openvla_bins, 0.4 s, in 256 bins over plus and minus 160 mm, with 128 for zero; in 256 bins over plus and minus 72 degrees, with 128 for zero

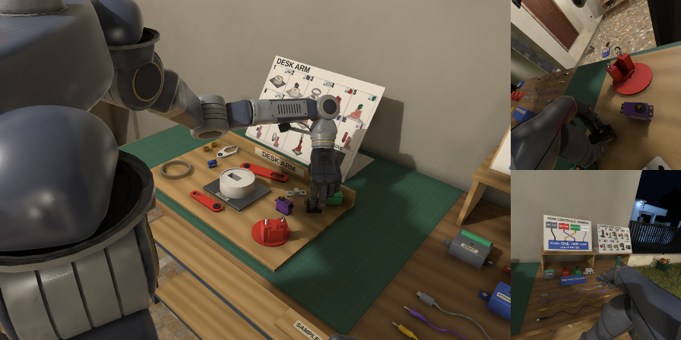R 177 202 302, 16 35 92, 94 -33 -3, 96, tips 15 -12 123, 21 106 124, 4 106 125, -13 107 122, -28 104 102. L 157 78 1006, -3 84 55, -1 -55 84, 21, tips 15 -29 124, 23 -64 126, 6 -64 126, -10 -40 66, -21 -39 60. Base. Camera 657, 3 -84 -55

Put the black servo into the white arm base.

128 128 128 128 128 128 255 128 128 128 128 128 128 128 128 128 128 128 128 128 128 128 128 128 128 128 128 128 5 128 126 128 128 131 127 128 131 128 128 128 128 128 128 128 128 128 128
